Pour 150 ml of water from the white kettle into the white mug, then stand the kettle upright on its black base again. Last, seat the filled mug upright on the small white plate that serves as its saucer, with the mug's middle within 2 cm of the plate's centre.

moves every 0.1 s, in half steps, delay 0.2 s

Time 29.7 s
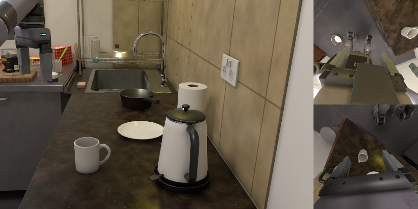C518 R416551457500600500421500561094e408527392 L366534519500600500579500439094e306512540

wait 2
R501502504503502501500
R501504510508506504500
R502508516512510504500e496502495
R504510524515514507500e493500492
R506510530520518510500e495504491
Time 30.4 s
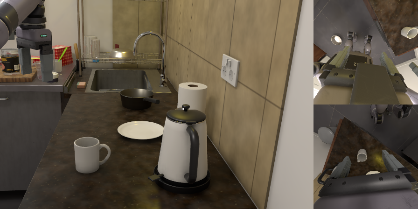C518 R416551459498600504423496563094e409527392 L366534519500600500579500439094e306512540

R508510535526522512500e493508487
R512510540529528515500e493510486
R516508545531532516500e495512485
R522504550536536519500e494514483
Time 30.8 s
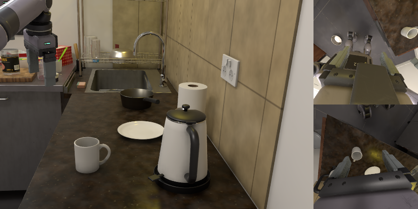C518 R418554466491597521434478572094e407528390 L366534519500600500579500439094e306512540

R529502551540540522500e493516481
R538496552543544525500e493518481
R547492549544548527500e493520481
R558488545547552530500e491522480
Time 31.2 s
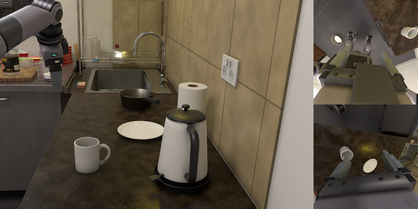C518 R423554477487585550463449577094e406531386 L366534519500600500579500439094e306512540

R568484537547554532500e491522480
R580482527549556536500e493526479
R590484515551558535500e493526481
R601486503551560537500
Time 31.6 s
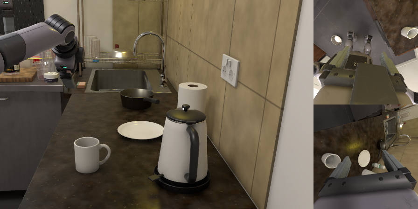C518 R437551486495560580508420560094e404535382 L366534519500600500579500439094e306512540

R606492488549560538500
R611500471549562538500
R613508454549562538500e492530484
R610520440549562536500e495534485
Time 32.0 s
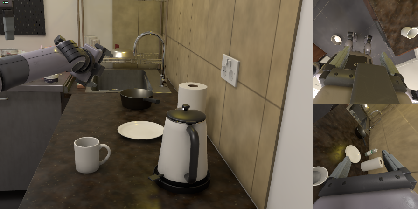C518 R463549485527524593555417506094e403542378 L366534519500600500579500439094e306512540

R604530429546560535500
R593540422544558533500
R584548415540558530500
R574556410537556527500
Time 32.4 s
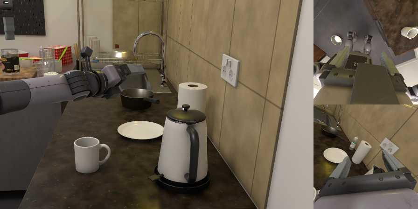C518 R484554472559507581566438458094e402548376 L366534519500600500579500439094e306512540

R559560409536552523500
R546562414531548521500
R535562418526544519500
R525558426522540515500
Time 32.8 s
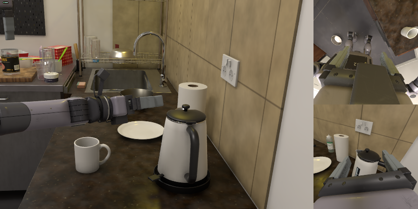C518 R499567452585503552550468419094e402554374 L366534519500600500579500439094e306512540

R516552433519536510500e502516499
R511548441516532509500e499518496
R505540454512524509500e499512498
R502530463509518507500e500506500
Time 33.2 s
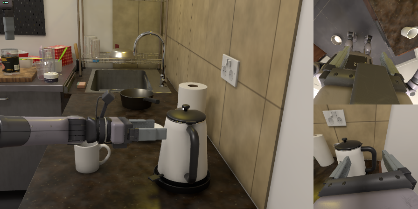C518 R504579436596507526526488404094e402557373 L366534519500600500579500439094e306512540

R501522474506514504500e499508498
R500514483503510503500e503508501
Re500500500
hold
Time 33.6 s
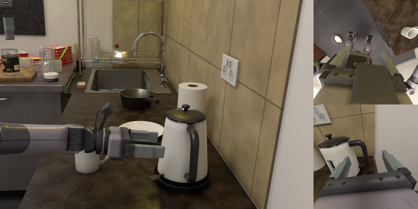C518 R505586429599510514514495401094e402559373 L366534519500600500579500439094e306512540

hold
hold
R508504504499500498462
R515508507501500496500
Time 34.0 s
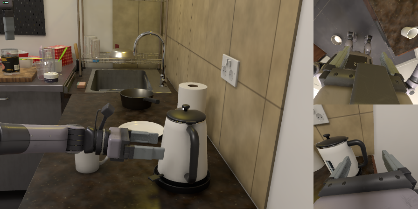C518 R505586428599511513513495401094e402559373 L366534519500600500579500439094e306512540

R528514513502500493500
R542520517501500491500
R552524522500500489500
R554522521500500489500
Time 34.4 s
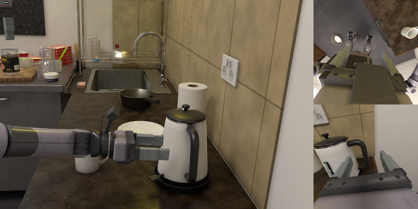C518 R510588430599507513513495401067e405561376 L366534519500600500579500439094e306512540

R555516517
R558510513501500497500
R556504510499500498500
R553502507
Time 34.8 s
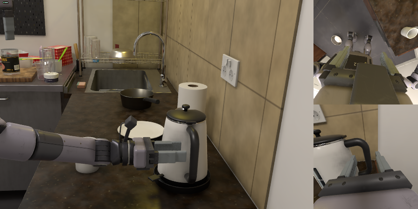C518 R522592435599501512513495401056e415564385 L366534519500600500579500439094e306512540

R548500504
R542500504
R529500505
R516498503500500500460
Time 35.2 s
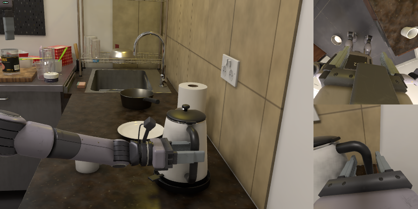C518 R534593436599500513513494401056e422566393 L366534519500600500579500439094e306512540

R506492500500500500460
R502486499500500500460
R500490500500500500460
R500492500
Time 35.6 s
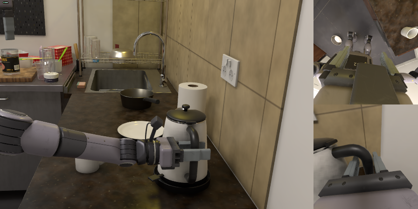C518 R537592436599500512512495401029e424567397 L366534519500600500579500439094e306512540

R500490500504500501500
R499486498509500501500
R499474498515502501500
R499462498522502501500
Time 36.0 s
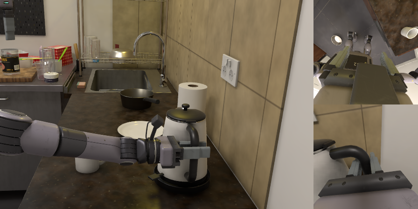C518 R537591437599500513513495401027e424567396 L367534519499600500579500439094e306512540

R497456499520500502500
R497452499518500502500
R498458501515500501500
R497470503
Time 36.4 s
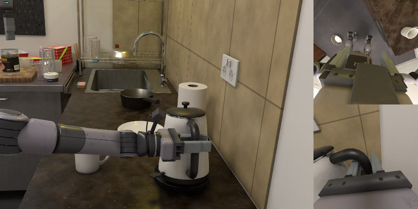C518 R537586436599500513513502401031e423566395 L367534519499600500579500439094e306512540

R498484501
R498488501511500500500
R497490499513500502500
hold
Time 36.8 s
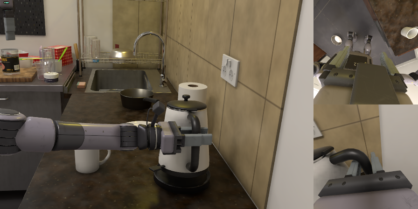C518 R537581437599500513513505401031e422565394 L367534519499600500579500439094e306512540

hold
hold
hold
R496490501
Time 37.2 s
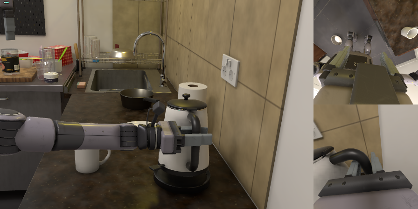C518 R537581437599500513513506401031e422565394 L367534519499600500579500439094e306512540

hold
R496490501
R496490499511502500500
hold
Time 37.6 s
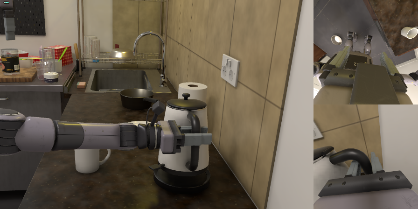C518 R537581437599500513513506401031e422565394 L367534519499600500579500439094e306512540

R498492501
R494490500507498502500
R482484498504494501500
R467472490500492500500
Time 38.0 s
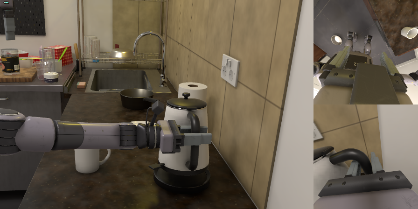C518 R537581437599500512512507401031e422565394 L367534519499600500579500439094e306512540

R450460486493486498500
R440450485486482496500
R436446487479482495500e443492442
R437448490476482493500e445492452
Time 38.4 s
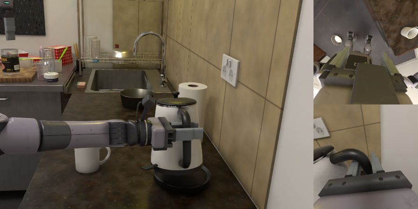C518 R529576434598500520520497402031e417564386 L367534519499600500579500439094e306512540

R443454495478482493500
R445458500478482491500
R447462506475482490500
R450468509475484490500
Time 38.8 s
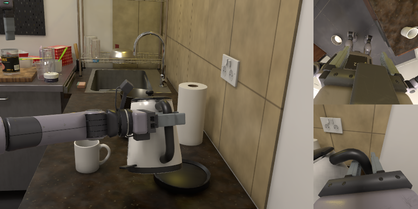C518 R516567432594500534532474409031e405561376 L367534519499600500579500439094e306512540

R452472513474484488500
R451472517476486487500
R450474522476486485500
R452474526474484486500
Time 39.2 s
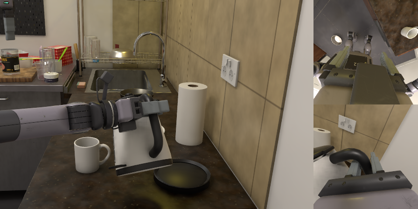C518 R505561434589499545539450422030e397557370 L367534519499600500579500439094e306512540

R452478527474484486500
R451480530474486481500
R450482533476486481500
R449484535476486481500
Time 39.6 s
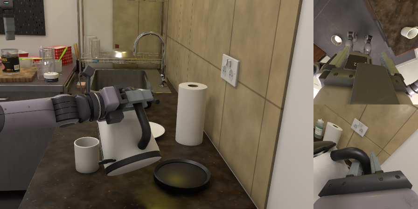C518 R494557440583499555539430440027e391554368 L367534519499600500579500439094e306512540

R448488540476488481500
R451490541476488481500
R453494540476488479500
R460496536478488480500
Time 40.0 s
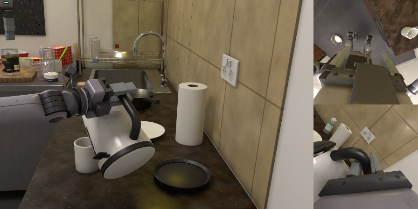C518 R483556448578498563531414459027e387552366 L367534519499600500579500439094e306512540

R468498528484490484500
R476498521487494488500
R484498514488496489500
R490496508489496493500
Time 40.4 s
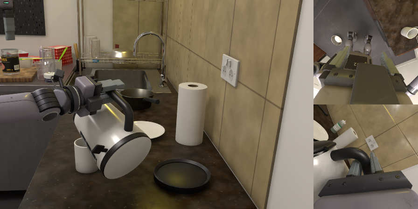C518 R475556455572498569522406474027e386552366 L367534519499600500579500439094e306512540

R495494504492498496500
R498494501494500496500
R498494501494500496500
hold
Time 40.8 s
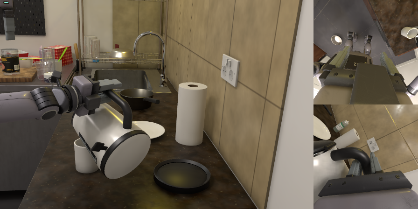C518 R474557457571499571520404479027e386550366 L367534519499600500579500439094e306512540

hold
hold
hold
R497494499495500498500
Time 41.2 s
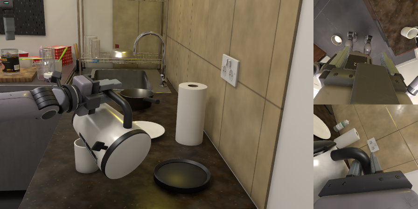C518 R474557457571500571519404481027e386550366 L367534519499600500579500439094e306512540

hold
hold
hold
hold
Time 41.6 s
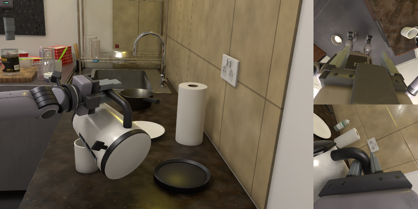C518 R474557457571500571519404482027e385549366 L367534519499600500579500439094e306512540

hold
hold
hold
hold
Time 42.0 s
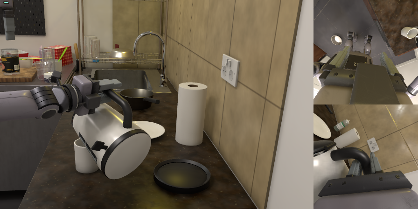C518 R474557457571500571519404482027e385549366 L367534519499600500579500439094e306512540

hold
hold
hold
hold
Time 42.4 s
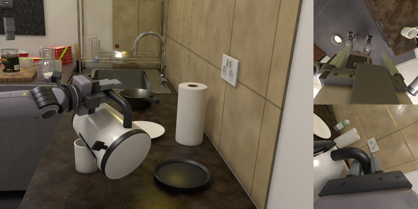C518 R474557457571500571519404482027e385549366 L367534519499600500579500439094e306512540

hold
hold
hold
hold
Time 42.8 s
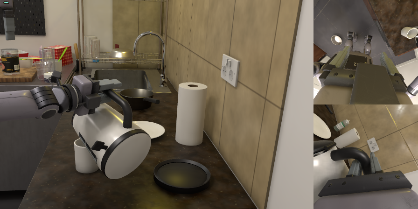C518 R474557457571500571519404482027e385549366 L367534519499600500579500439094e306512540

hold
hold
hold
hold
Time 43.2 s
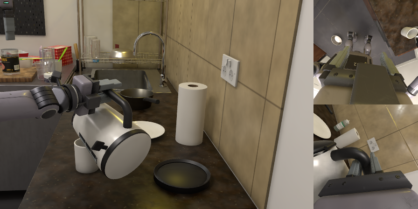C518 R474557457571500571519404482027e385549366 L367534519499600500579500439094e306512540

hold
R499496498
hold
hold
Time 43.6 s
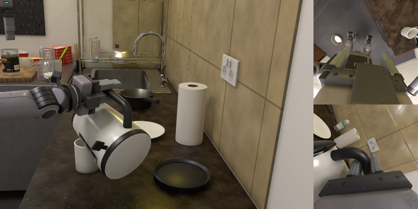C518 R474557457571500571519404482027e385549366 L367534519499600500579500439094e306512540

hold
hold
hold
hold
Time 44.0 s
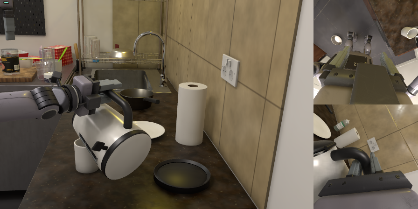C518 R474557457571500571519404482027e386549366 L367534519499600500579500439094e306512540

hold
R488488508493500492500e499488503
R481484517487500488500
R478482521485500486500
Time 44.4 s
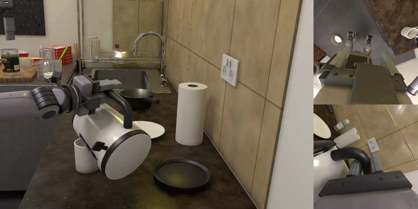C518 R474557457571500571518403482027e386549366 L367534519499600500579500439094e306512540

R479484520486500486500
R484486516489500487500
R487486511490500491500
R489488506491500493500
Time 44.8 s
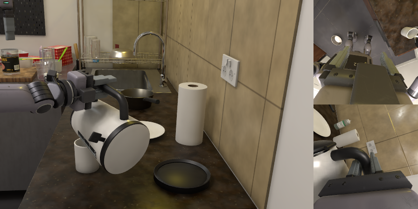C518 R470555462571500570510401490027e385543368 L367534519499600500579500439094e306512540

R493490505
R495492504494498494500
R495492504
hold
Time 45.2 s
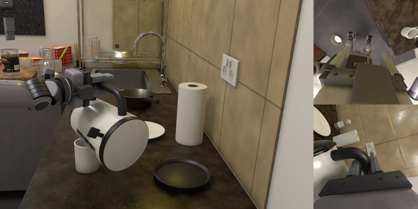C518 R468554463571500570507400493027e385539369 L367534519499600500579500439094e306512540

R496492501496502495500
hold
hold
hold
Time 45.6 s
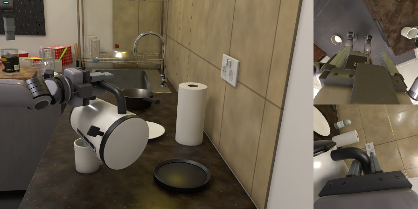C518 R468553464571500570505400494027e385538369 L367534519499600500579500439094e306512540

hold
hold
hold
hold
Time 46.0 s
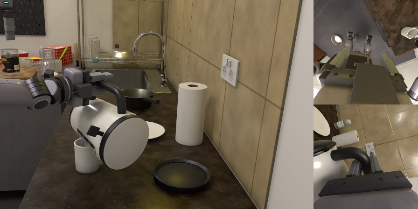C518 R468553463571500570505400494027e385538369 L367534519499600500579500439094e306512540

hold
hold
hold
hold
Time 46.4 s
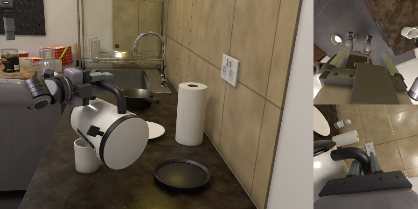C518 R468553463571500570505400494027e385538369 L367534519499600500579500439094e306512540

hold
hold
hold
hold
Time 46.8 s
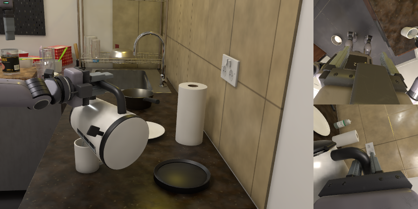C518 R468553463571500570505400494027e385538369 L367534519499600500579500439094e306512540

hold
hold
hold
hold
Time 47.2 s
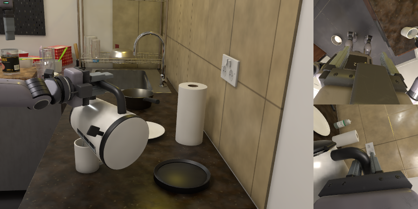C518 R468553463571500570505400494027e385538369 L367534519499600500579500439094e306512540

hold
hold
hold
hold
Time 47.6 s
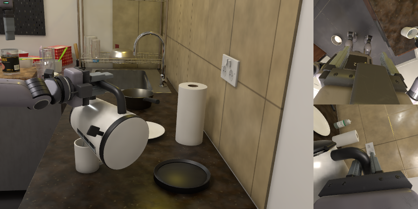C518 R468553463571500570505400494027e385538369 L367534519499600500579500439094e306512540

hold
hold
hold
hold
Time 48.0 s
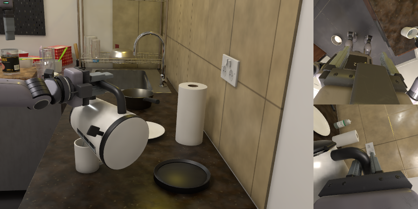C518 R468553463571500570505400494027e385538369 L367534519499600500579500439094e306512540

hold
hold
hold
R511502488503500503500
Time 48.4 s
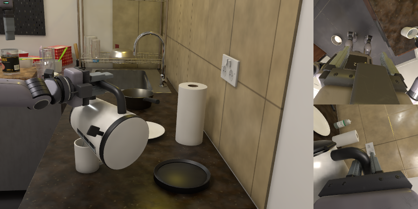C518 R468553463571500570505400494027e385538369 L367534519499600500579500439094e306512540

R523508475510500511500
R530510466517500517500
R533506463520502521500
R535502460520506521500
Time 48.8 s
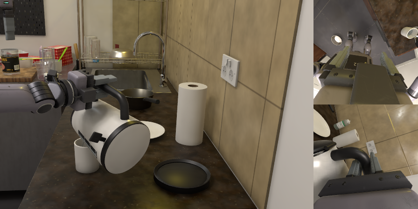C518 R471555460571500570513402487027e385543368 L367534519499600500579500439094e306512540

R537498459522510520500
R541496460522512520500
R543496459524514519500
R544498461524516519500
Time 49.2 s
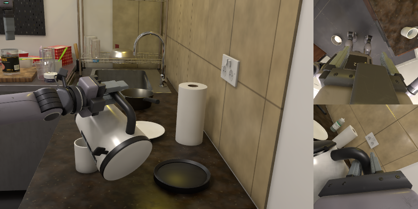C518 R481556450575500566530411466027e386552366 L367534519500600500579500439094e306512540

R546502462524516519500
R546504467523514517500
R546508467526514519500
R544508469528516518500
